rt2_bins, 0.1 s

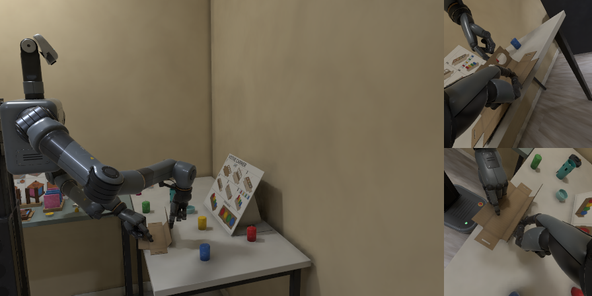R 508 -175 87, -15 -38 -91, 9 91 -40, 0, tips 35 78 94, 30 111 120, 6 41 65, -13 37 59. L 380 -44 -4, 23 -8 -97, -76 61 -23, 0, tips 35 -77 94, 30 -110 121, 6 -41 65, -13 -38 59. Base. Camera 233 -1392 622, 35 92 -18, 93 -36 -1

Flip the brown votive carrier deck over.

0 120 128 128 134 124 128 255 128 128 128 128 128 128 128 128 128 128 128 128 128 128 128 128 128 128 255 129 128 128 128 128 128 128 128 128 128 128 128 128 128 128
